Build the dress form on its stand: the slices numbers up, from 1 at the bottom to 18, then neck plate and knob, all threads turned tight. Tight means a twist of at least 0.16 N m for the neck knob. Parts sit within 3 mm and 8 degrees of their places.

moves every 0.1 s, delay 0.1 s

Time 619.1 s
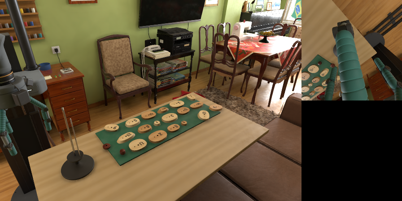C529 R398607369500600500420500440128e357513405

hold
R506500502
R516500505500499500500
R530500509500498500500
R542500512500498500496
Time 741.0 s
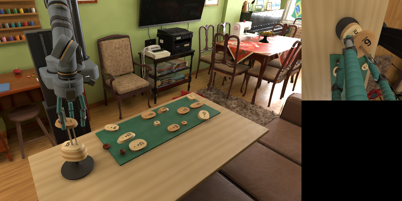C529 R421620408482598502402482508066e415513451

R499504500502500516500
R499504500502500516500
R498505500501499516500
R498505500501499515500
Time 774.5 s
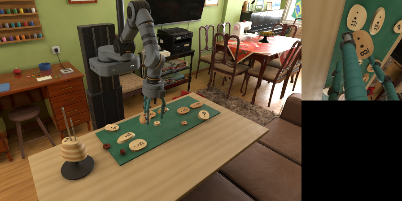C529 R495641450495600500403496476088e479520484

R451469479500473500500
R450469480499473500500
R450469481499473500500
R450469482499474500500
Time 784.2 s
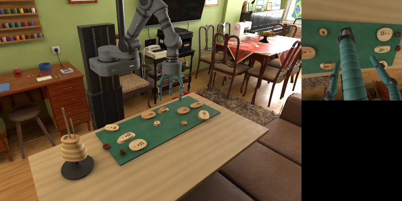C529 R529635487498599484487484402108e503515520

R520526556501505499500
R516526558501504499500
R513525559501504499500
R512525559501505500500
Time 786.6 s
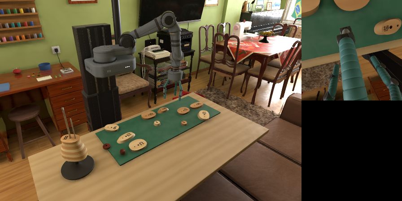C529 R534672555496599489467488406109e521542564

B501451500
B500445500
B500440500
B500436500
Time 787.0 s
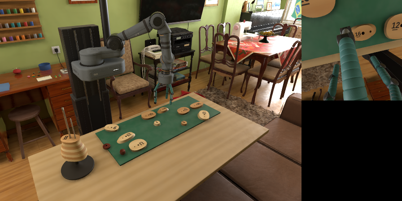C529 R515672541496599489467488406109e502542549

B500433500
B500432500
B500431500
B501431500
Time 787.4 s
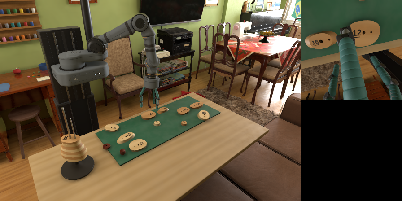C529 R491672523496599489467488406109e478542531

B501431500
B500433500
B500436499
B500440499
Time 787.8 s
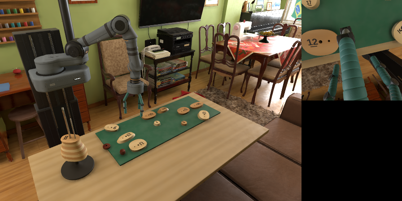C529 R467672505496599489467488406109e455542513

B500445500
B501451500
B501457500
B500464500
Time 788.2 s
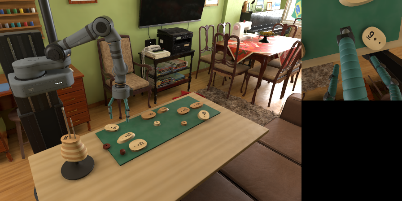C529 R450672491496599489467488406109e437542500

B500472500
B500480500
B500488500
hold
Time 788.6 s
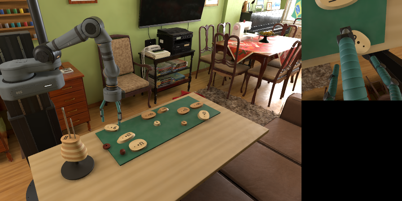C529 R442672485496599489467488406109e429541494

hold
R501502501
R501507501
R501513502
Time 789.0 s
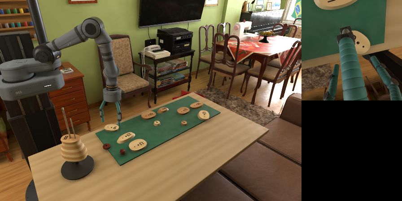C529 R442673486496599489467488406109e430543494

R502516502500501500500
R502515502
R501513501
R500511500500500499482
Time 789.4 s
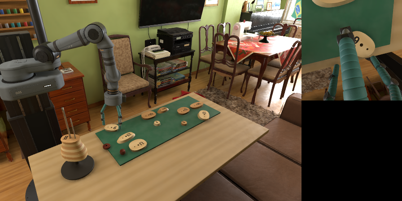C529 R443680487496599489466488407109e432549495

R500507500
R501503500500500500500
hold
hold
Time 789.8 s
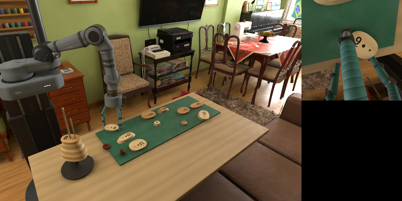C529 R443681488497599490467489406097e432550495

hold
hold
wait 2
R499502497499501501505
R499499497
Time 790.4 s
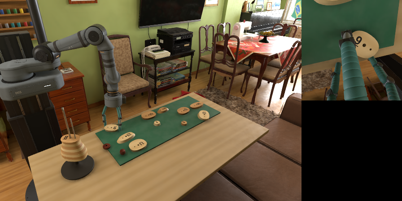C529 R443681487497599490467489406095e432550495

R499489498
R500479500
R499476500
R499479500
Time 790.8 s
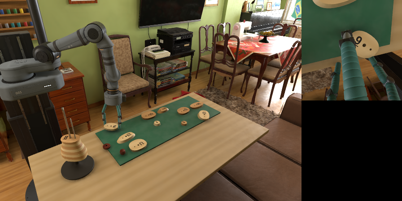C529 R443675487496599489466488407095e430543495

R500488500
hold
hold
R500500500
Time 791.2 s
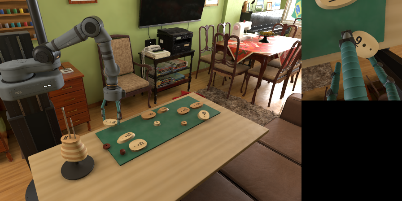C529 R443671487496599489466488407095e429541495

hold
hold
hold
R500500499
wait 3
R498493494500506499500
R497486486500514498500
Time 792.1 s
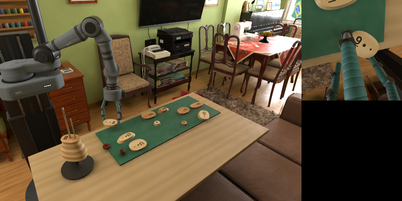C529 R443671486496599489465488407095e429539493

R494478477501523497500
R492471469501530497500
R491466463502536497500
R491463460502540497500
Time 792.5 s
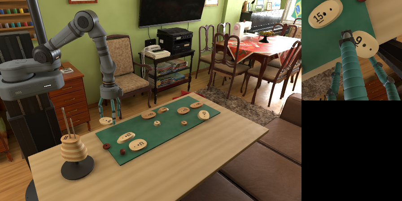C529 R441660475497600492432492427095e421528482

R490462460502541497500
R489462460502541497500
R488462461502541498500
R486461461502541499500
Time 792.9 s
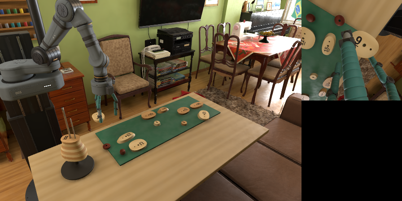C529 R437643457499600496402498481095e408517469

R485461461502540499500
R483462462502541499500
R481462463503541500500
R480461463503541500500
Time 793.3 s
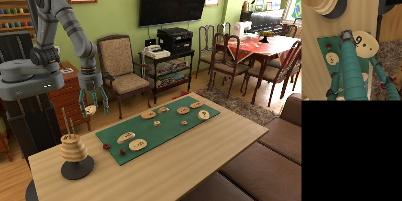C529 R431625440500600501409500542095e394509462

R479461463503541501500
R477462463503541501500
R477462464503541502500
R477462464504541502500
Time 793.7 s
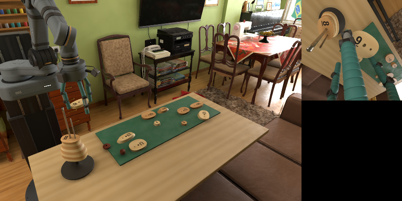C529 R422608424502600505451497587095e384506458

R477467462504540502500
R478475461504538503500
R481488463503533503500
R486500468502526502500
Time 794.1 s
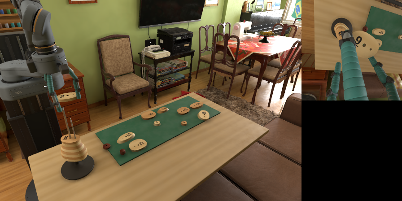C529 R413595407503600509508491599095e381507447

R492508479501516501500
R496511490500507501500
R499507497500503501500
R500502500
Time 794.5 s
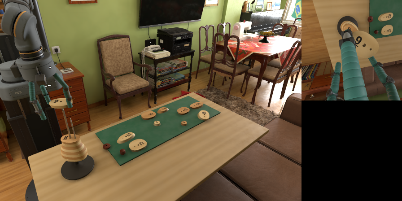C529 R410599399503599511529489595095e381509441

hold
hold
R500504500500499500500
R500507500
